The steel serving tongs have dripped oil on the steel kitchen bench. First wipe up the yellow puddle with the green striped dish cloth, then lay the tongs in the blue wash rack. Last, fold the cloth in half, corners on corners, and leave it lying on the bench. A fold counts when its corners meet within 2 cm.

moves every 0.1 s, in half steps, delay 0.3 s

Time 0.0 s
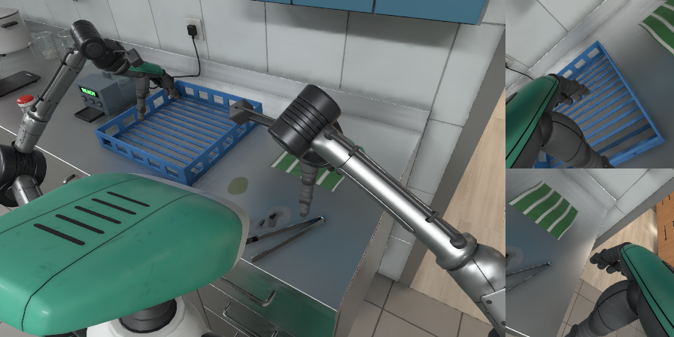C541 R524598348499600500556500583096t515488623i521606624m504606625r487607622l472604602e564586271 L437600429501600500444501417096t515512623i521394624m504394625r487393622l472396602e364608383

hold
R501504508500496500500
R503512522500492500500
R509526545500484500500
R515538569500474500500
R519548587500468500500
R518554595502464499500e511530539
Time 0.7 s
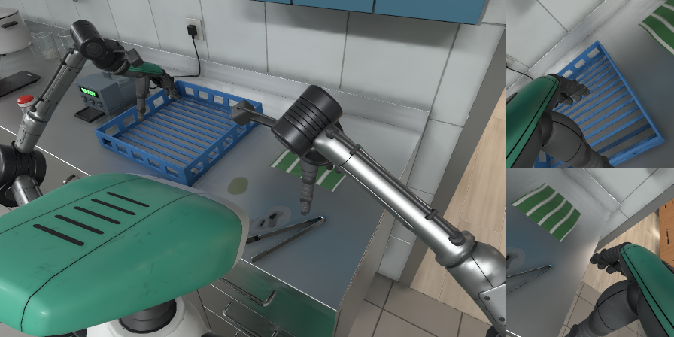C541 R525600352500600500550500586096t515488623i521606624m504606625r487607622l472604602e564588273 L437600429501600500444501417096t515512623i521394624m504394625r487393622l472396602e364608383

R519554599503462501500e508530542
R519554599503462501500e505532547 L499498498
R519554599504464501500e503534552
R519556599504464499500e499534553
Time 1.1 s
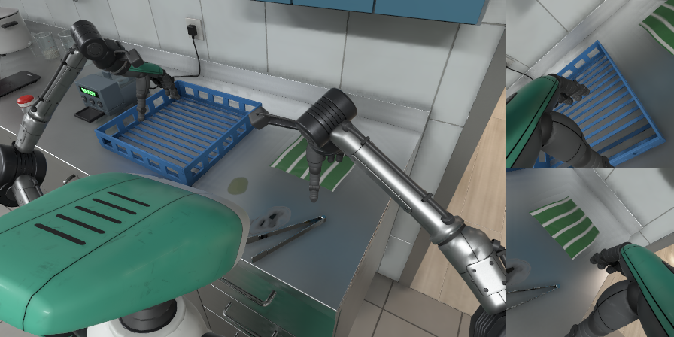C541 R529611371500600499527501596096t515488623i521606624m504606625r487607622l472604602e566594281 L437600429501600500444501417096t515512623i521394624m504394625r487393622l472396602e364608383

R521554599504462499500
R519556599503462501500
R520554601503464501500
R520554601504464499500
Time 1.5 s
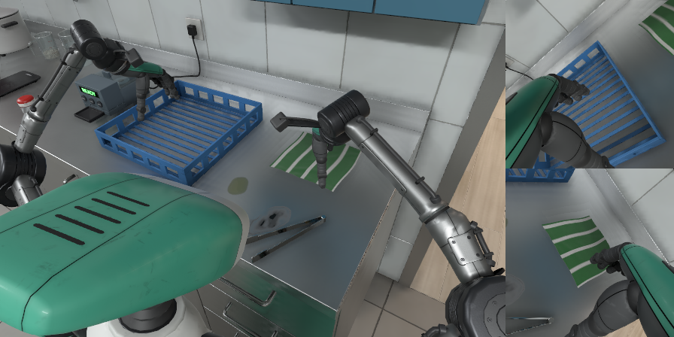C541 R533622392500600500501500600096t515488623i521606624m504606625r487607622l472604602e566601294 L437600429501600500444501417096t515512623i521394624m504394625r487393622l472396602e364608383

R518554597504464499500
R519556593502464499500
R518560583503468501500
R516564571504472501500
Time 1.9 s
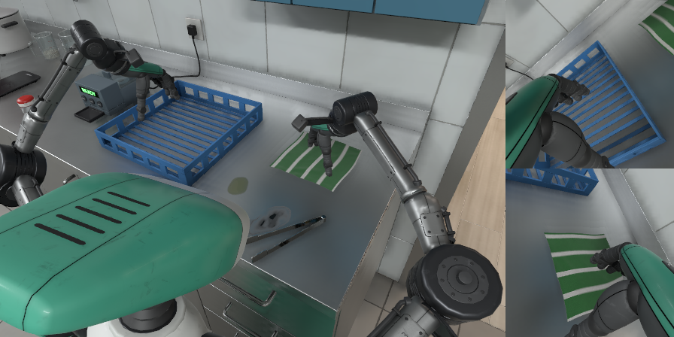C541 R537636415500600500472500596096t515488623i521606624m504606625r487607622l472604602e559609310 L437600429501600500444501417096t515512623i521394624m504394625r487393622l472396602e364608383

R510556549504478499500
R508540529502486499500
R503520516502492499500
R502508506
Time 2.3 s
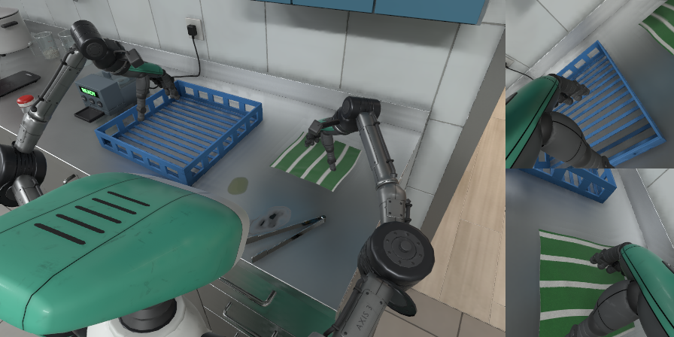C541 R540647427499600501455499590096t515488623i521606624m504606625r487607622l472604602e547616325 L437600429501600500444501417096t515512623i521394624m504394625r487393622l472396602e364608383

hold
hold
hold
hold
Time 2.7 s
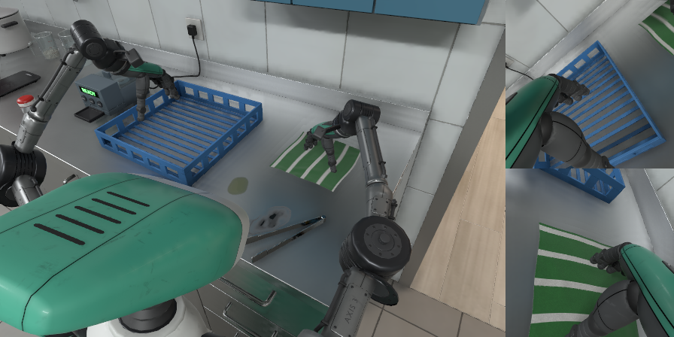C541 R540650429499600502452498588096t515488623i521606624m504606625r487607622l472604602e544618327 L437600429501600500444501417096t515512623i521394624m504394625r487393622l472396602e364608383

hold
R500496500
hold
hold
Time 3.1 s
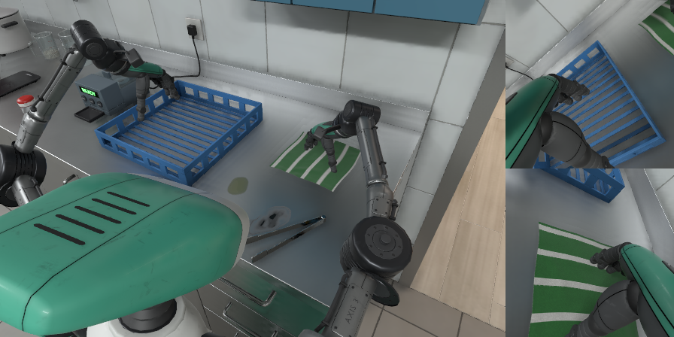C541 R540650429499600502452498588096t515488623i521606624m504606625r487607622l472604602e544618327 L437600429501600500444501417096t515512623i521394624m504394625r487393622l472396602e364608383

hold
R500504500
R500510500
R500520500
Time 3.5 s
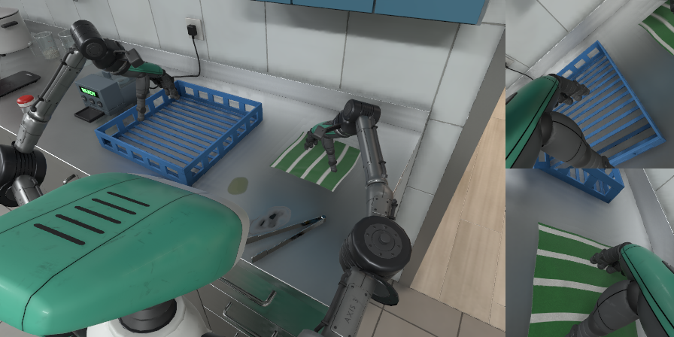C541 R540650429499600502452498588096t515488623i521606624m504606625r487607622l472604602e544617327 L437600429501600500444501417096t515512623i521394624m504394625r487393622l472396602e364608383

R499528498e511508494
R499532498
R500528500
R500522500
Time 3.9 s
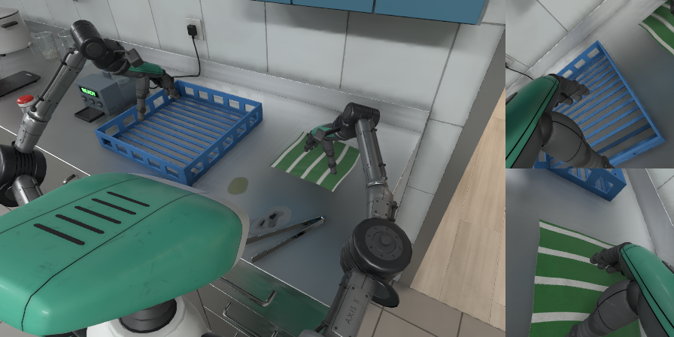C541 R540654429499600502452498588096t515488623i521606624m504606625r487607622l472604602e545619327 L437600429501600500444501417096t515512623i521394624m504394625r487393622l472396602e364608383

R500514500
hold
hold
hold
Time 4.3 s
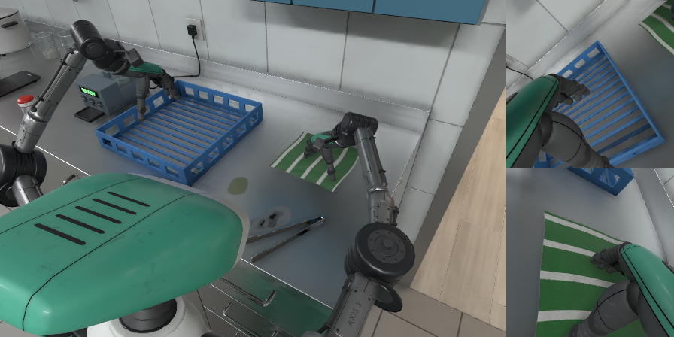C541 R541659429499600502452498588096t515488623i521606624m504606625r487607622l472604602e546621326 L437600429501600500444501417096t515512623i521394624m504394625r487393622l472396602e364608383

hold
hold
R500504500
hold
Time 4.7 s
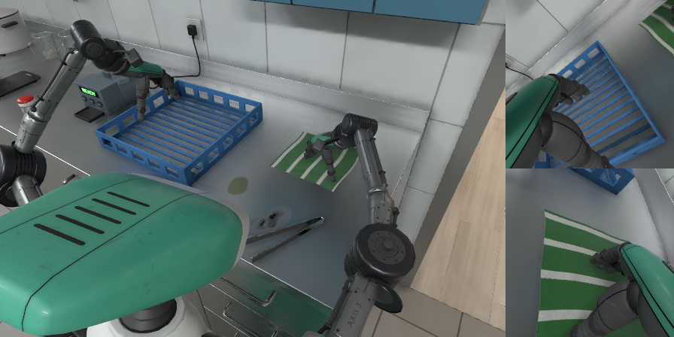C541 R541659429499600502452498588096t515488623i521606624m504606625r487607622l472604602e546621326 L437600429501600500444501417096t515512623i521394624m504394625r487393622l472396602e364608383

R499504498
hold
hold
R490504501
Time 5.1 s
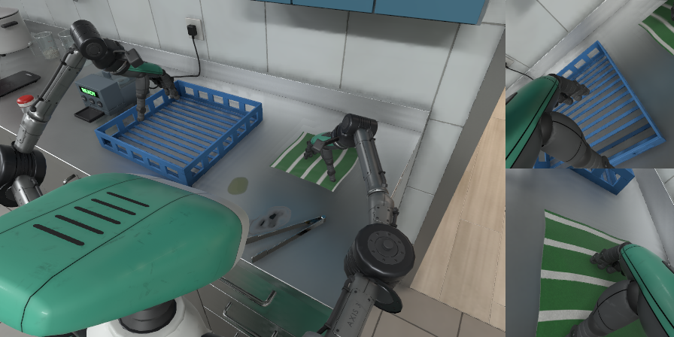C541 R540659429500600502452498588096t515488623i521606624m504607625r487607622l472604602e546621326 L437600429501600500444501417096t515512623i521394624m504394625r487393622l472396602e364608383

R475504502
R454504501t501501500
R437504502
R427504502
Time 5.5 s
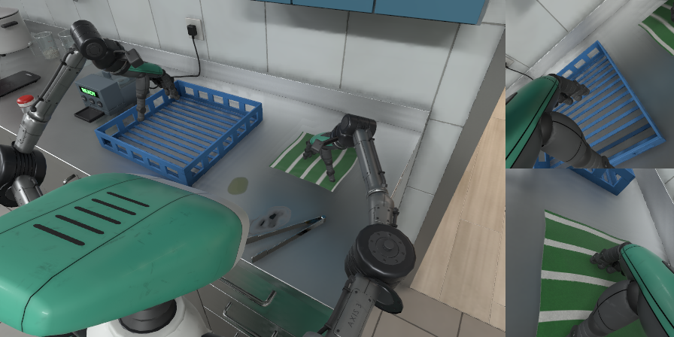C541 R537659429499600502452498588096t515487623i521606624m504607625r487607622l472604602e546622326 L437600429501600500444501417096t515512623i521394624m504394625r487393622l472396602e364608383

R422504501
R422504499e493492504
R421504497e491490505
R422504488t501502501m501499501e498492501
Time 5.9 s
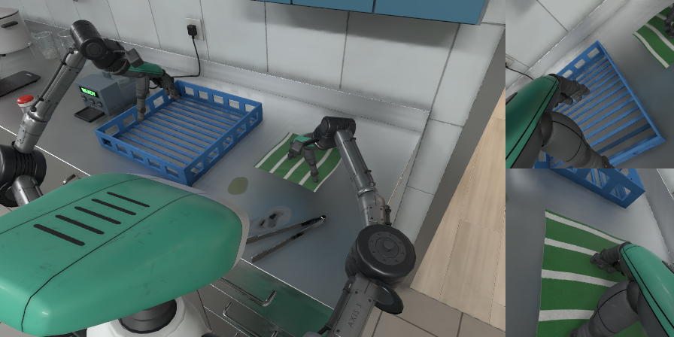C541 R524659430500600502452498588096t515487622i521606624m504607625r487607622l472604602e546622326 L437600429501600500444501417096t515512623i521394624m504394625r487393622l472396602e364608383

R423504480e504494499
R426506475e505492496
R428506469498500501500
R431506464t502502500m500498500
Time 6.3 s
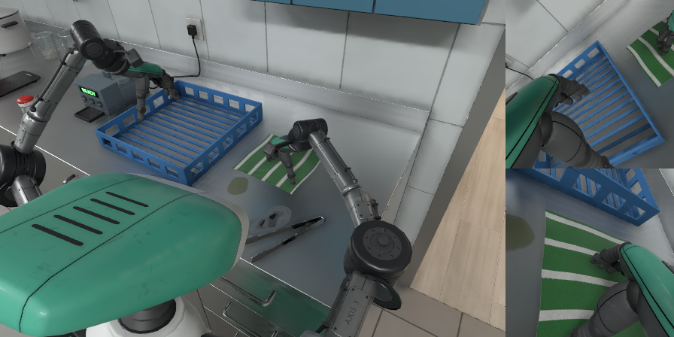C541 R508659428500600502452498588096t515487623i521606624m504607625r487607622l472604602e545619326 L437600429501600500444501417096t515512623i521394624m504394625r487393622l472396602e364608383

R435506459
R441506450t502502500
R448506441e521486480
R453506436t501502501e519480481
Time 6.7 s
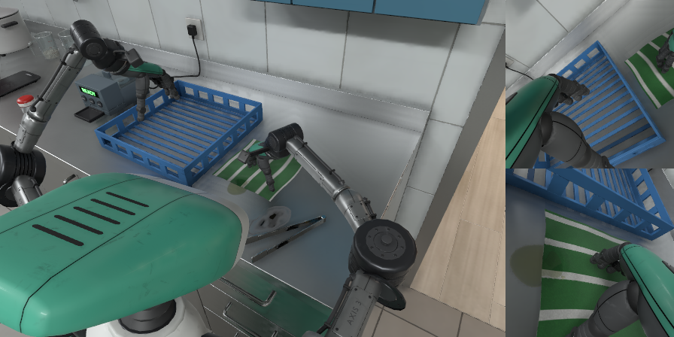C541 R493659420499600502452498588096t515488623i521606624m504606625r487607622l472604602e547617325 L437600429501600500444501417096t515512623i521394624m504394625r487393622l472396602e364608383

R456506433t502502501
R456506433t502503501
R458506432
R457508434m501499501
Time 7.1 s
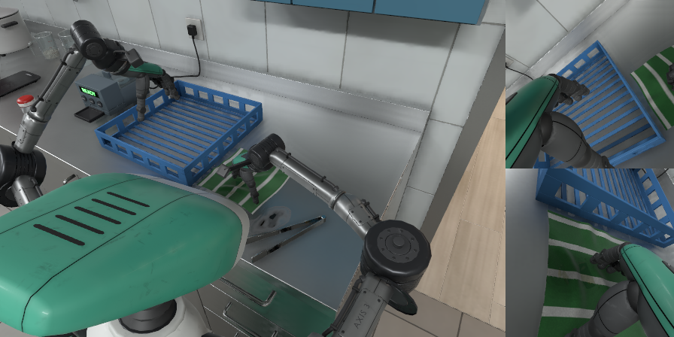C541 R483658407499600502452498588096t515489623i521606624m504606625r487607622l472604602e550614321 L437600429501600500444501417096t515512623i521394624m504394625r487393622l472396602e364608383

R460508440t502502500e507486489
R469508453e504486492
R481508468
R490508482m501497500
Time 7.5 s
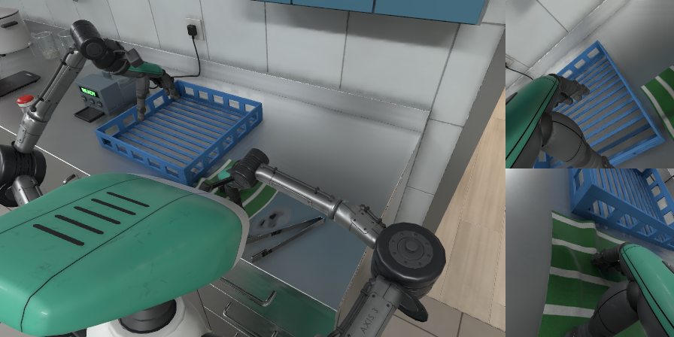C541 R475658395499600502452498588096t515491623i521606624m504608625r487607622l472604602e553611318 L437600429501600500444501417096t515512623i521394624m504394625r487393622l472396602e364608383

hold
hold
hold
Rm500497501
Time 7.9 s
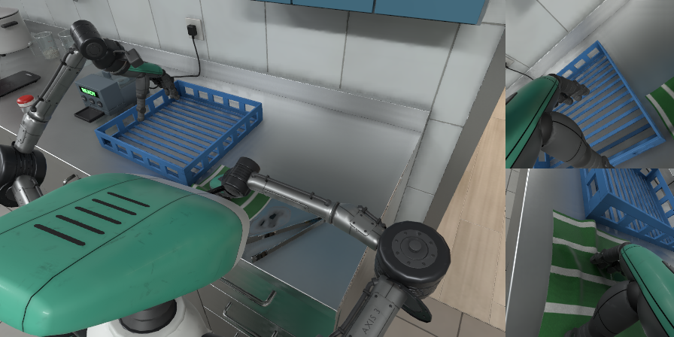C541 R473658392499600502452498588096t515492623i521606624m504607625r487607622l472604602e553610318 L437600429501600500444501417096t515512623i521394624m504394625r487393622l472396602e364608383

hold
hold
hold
hold
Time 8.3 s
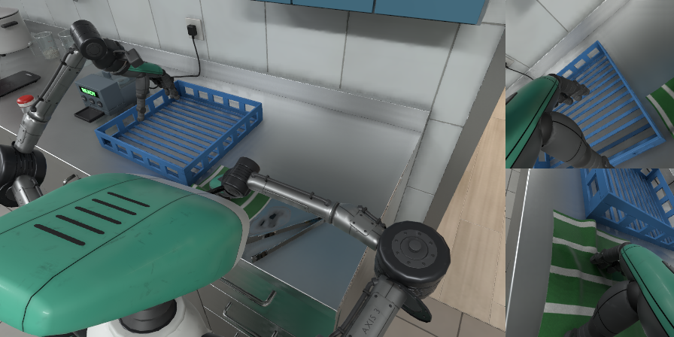C541 R473658392499600502452498588096t516491623i521606624m504607625r487607622l472604602e553610318 L437600429501600500444501417096t515512623i521394624m504394625r487393622l472396602e364608383

hold
hold
Rm501496501
hold
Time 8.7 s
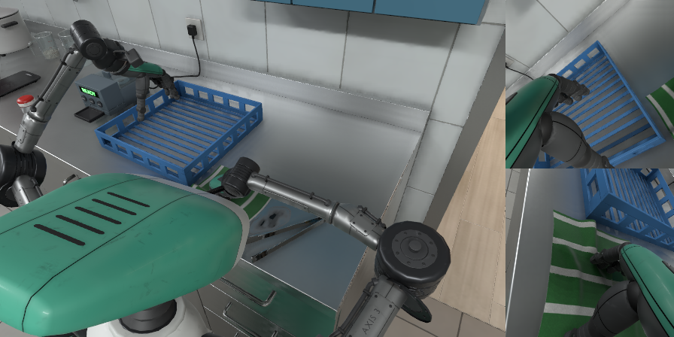C541 R473658392499600502452498588096t516491623i521606624m504607625r487607622l472604602e553610318 L437600429501600500444501417096t515512623i521394624m504394625r487393622l472396602e364608383

hold
hold
hold
hold
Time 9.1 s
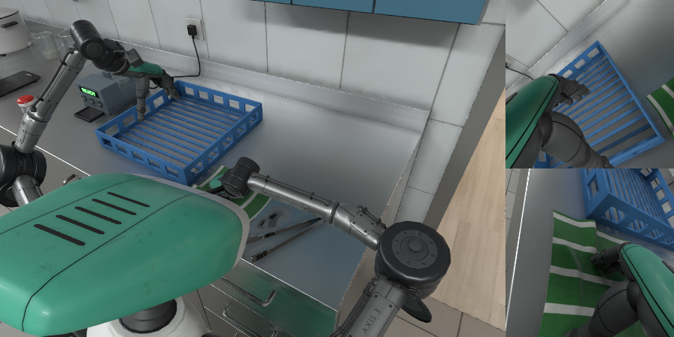C541 R473658392499600502452498588096t516491623i521606624m504607625r487607622l472604602e553610318 L437600429501600500444501417096t515512623i521394624m504394625r487393622l472396602e364608383

hold
Rm500496501
hold
hold
